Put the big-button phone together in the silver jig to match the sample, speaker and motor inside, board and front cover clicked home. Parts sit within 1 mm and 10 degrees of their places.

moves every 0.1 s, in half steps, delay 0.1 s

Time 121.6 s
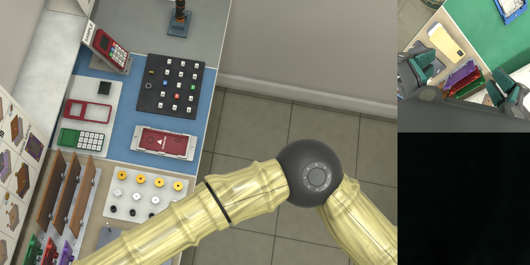C566 R452805278500600500409500459112e558728331

hold
B500500497
B502500488
B504500477
B505500465
R503500503 B507500454
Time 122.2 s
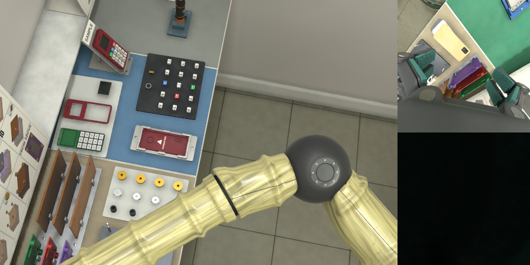C566 R455806286500600500407500464112e562728333

B509500445
R501500503 B510499437
R501500503 B510499430
B511499426
R503498499 B512499423
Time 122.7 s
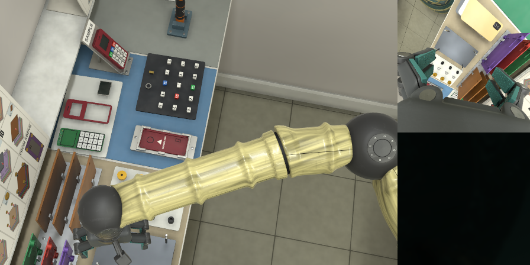C566 R478806328500600500401500489112e595728346

B513499421
B512499422
B512499424
B511499429
B510499436
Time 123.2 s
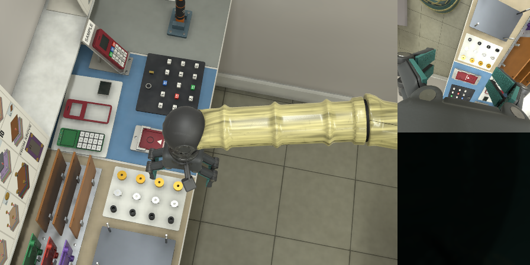C566 R515805365500600500401500517112e632728349

B509499443
B507499452
R496500498 B506500462
B504500473
R496500498 B502500485
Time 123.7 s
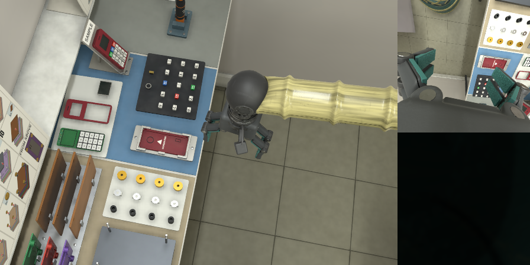C566 R540806381500600500406500533112e653728346

R497500497 B503500495
B510500499
R499500502 B520500500
B531500501
B540500501
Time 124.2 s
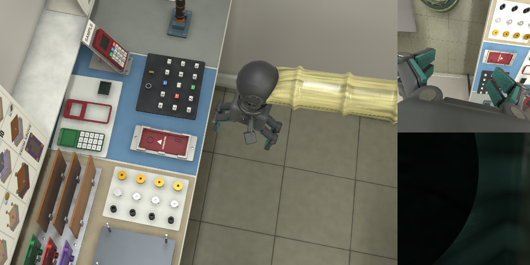C566 R544805389500600500406500534112e657728354

B549500501
B556500500
B561500500
B564500499
B565500499
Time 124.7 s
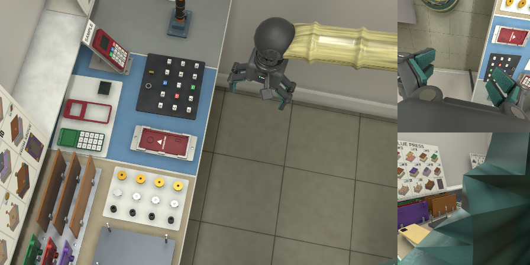C566 R555805418500600500406500535112e667728382

B563500499
B558500499
B553500499
B546500499
B536500499
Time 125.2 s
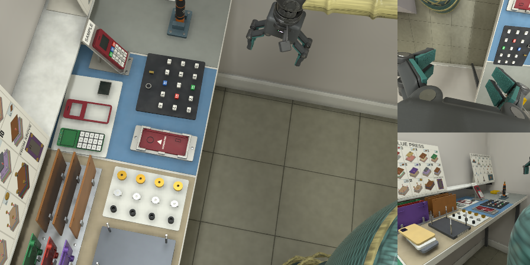C566 R565806444500600500406500535112e677728406

B525500500
B514500500
B505500502
B501500507
B501500516
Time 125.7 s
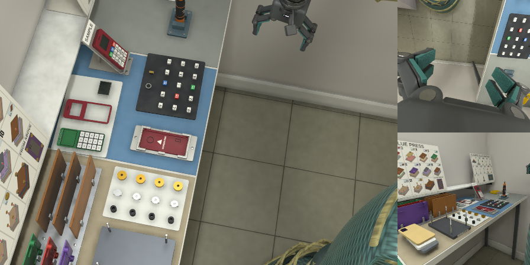C566 R567805453500600500406500534112e680728417

B502500525
R497502501 B503500534
B504500542
B505500550
R498500499 B505500557
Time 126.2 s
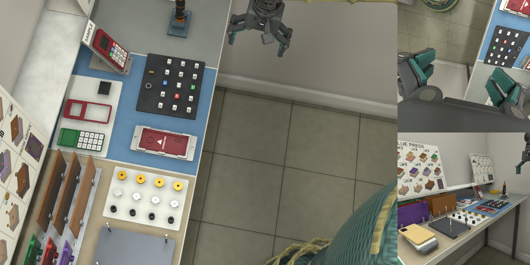C566 R547805444500600500402500521112e663728425

R498500499 B506500563
B507501569
B508501574
R498500499 B509501576
B509501579
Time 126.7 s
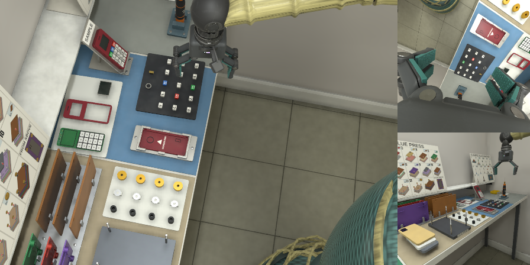C566 R512805422500600500400500495112e630728433

B509501582
B509501583
B509501582
B509501582
B508501579
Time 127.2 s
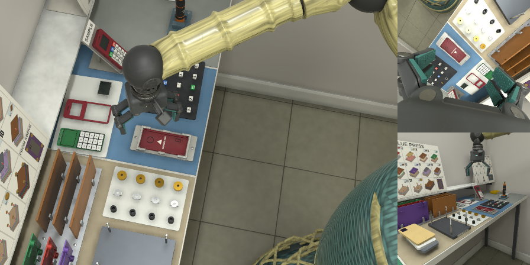C566 R484805389500600500405500467112e598728432

B508501576
B508501572
B507501568
B506501562
B506501555
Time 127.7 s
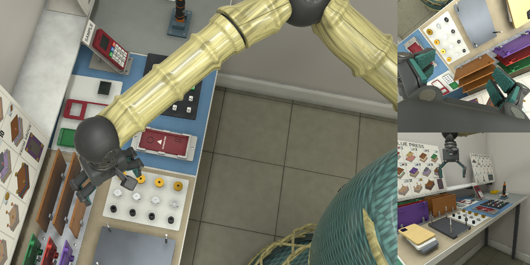C566 R465806346500600500419500441112e557728420

R502500501 B506500548
B505500541
R501500503 B503500534
R502498501 B502500525
B502500516
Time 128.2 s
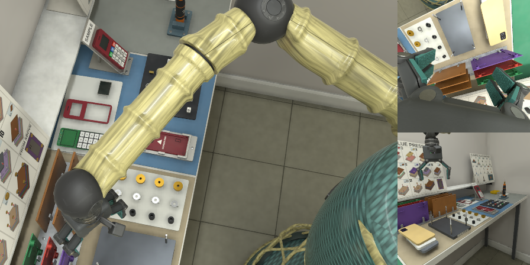C566 R460806326500600500428500431112e543728412

R500500504
R500500504
hold
hold
hold
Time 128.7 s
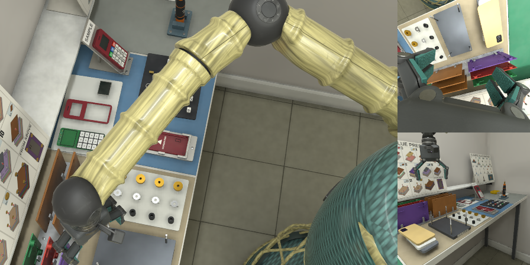C566 R460805323500600500429500429112e540728410

hold
R503500503500500500460
R505500509500498500460
R507502519500498500460
R508502530502496501460
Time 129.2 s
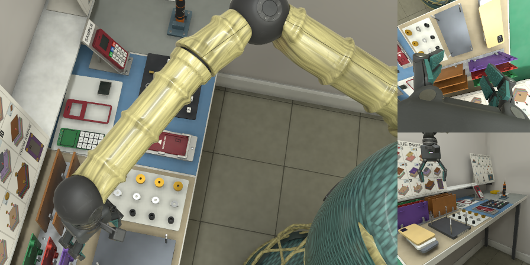C566 R461806325500600500430500429068e541728412

R512502542501494503460
R518504554501492503466
R523506567499490502500
R525506577501490503500
R528508589501488503500
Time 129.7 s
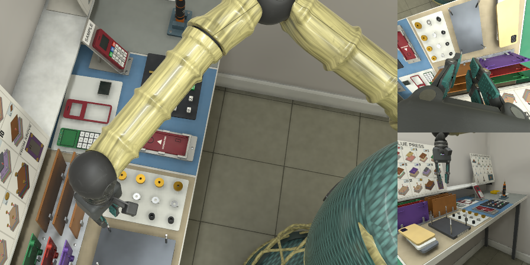C566 R466807341497600501436499424022e548728427

R533508598501486503500
R536512610503484503500
R537514617503484503500e565500584
R539516623503482503500
R541516628503482503500
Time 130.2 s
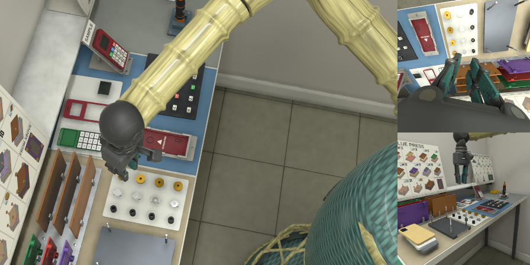C566 R475811371493600502448498415022e565729450

R542518631503482503500
R542518631503480503500
R542520631503480503500
R541522628503482503500
R539524623503484503500
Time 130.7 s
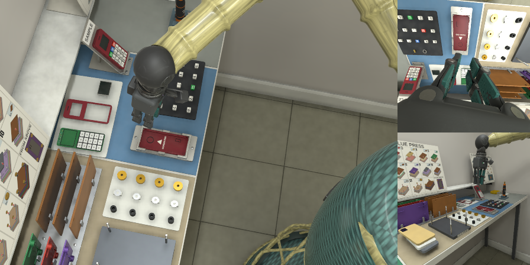C566 R487816406488599502464498407022e590735473

R537526617503484503500
R534526610505484502500
R532526600504486502500
R528528589503486503500
R524530579503488503500
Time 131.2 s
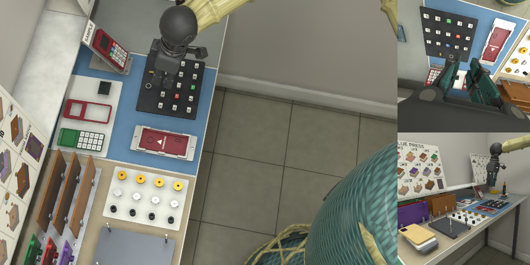C566 R496824435485599502478499402022e611742485

R520530564501490503500
R515528549502492501500
R511528534502494501500e523524512
R508526521502496501500
R504520511
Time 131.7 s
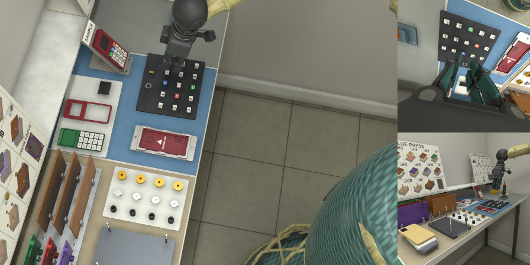C566 R500832448483599502485500401022e619748489

R501510503502498501500
R498504499
hold
R500500500
hold
hold
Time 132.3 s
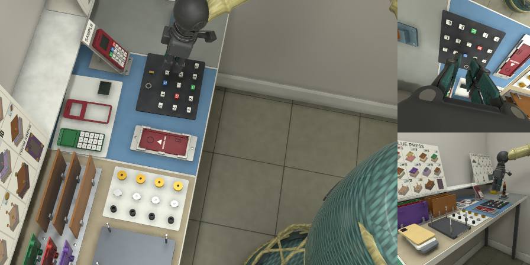C566 R500833448483599503486500401022e619749489

hold
hold
hold
R499500497
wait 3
R488508497
R471520496499500502500
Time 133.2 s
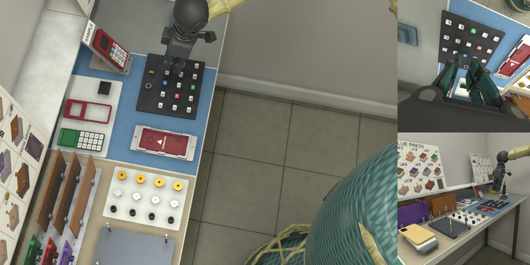C566 R500833448483599503486500401022e619749489

R446540493
R427558491501500503500
R422568489503500503500
R428570490502502505500
R450556493
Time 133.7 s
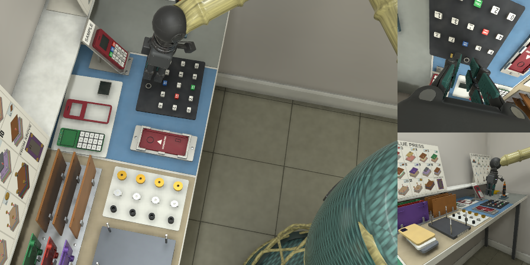C566 R485845446482598503486500401022e604755485

R473538497
R489518500
hold
R500498500
hold
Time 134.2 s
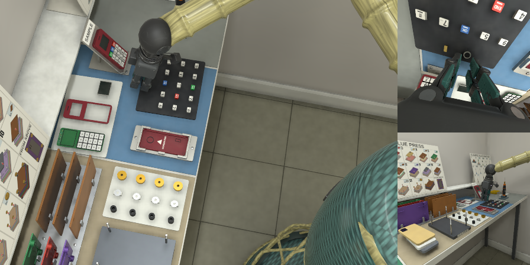C566 R478854445480598503485500401022e597761483

hold
R500504500
R500508500
R501510498
R501508498499498502500
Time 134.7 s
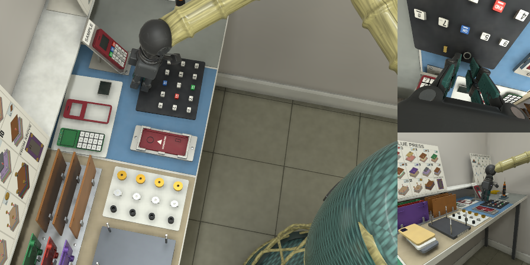C566 R478855445480598503485500401022e597761483

R501506498
R500502500500500500500
hold
hold
hold
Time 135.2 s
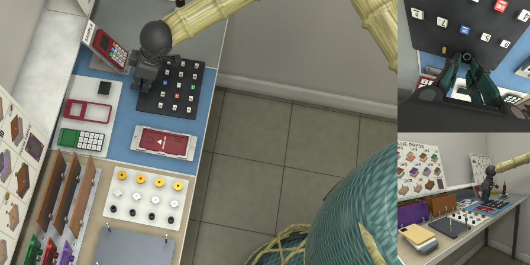C566 R478856445479598503486500401022e597762483

R500500500500500500486
hold
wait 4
R501498498
R501488492501500503500e507500503
R503478479501500507500
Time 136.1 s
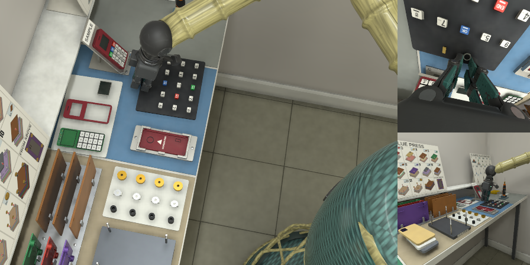C566 R478856445479598503486500401014e597762483

R507472446502502514500
R509470412504502521500
R512476385504502526500e495486496
R516486371503500528500e487500494
R515498378503500528500e474512489
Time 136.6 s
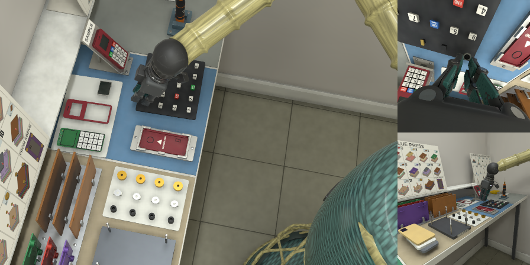C566 R481849424462592507484501401014e597758482

R512506396503502523500e470526489
R508516429502502516500e475528491
R504518462500500511500e488526497
R502512486
R502504496
